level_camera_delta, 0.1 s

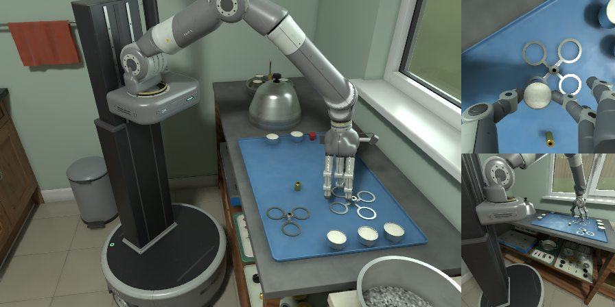R 350 657 880, 16 98 -7, -41 0 -91, 46, tips 0 -37 176, 30 94 176, 0 33 178, -30 94 176. Base. Camera 1508, -1 54 84, 100 2 0

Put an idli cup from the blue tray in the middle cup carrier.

R500518500500500500485t500509498i500500500m500485496r500500500 B500500500
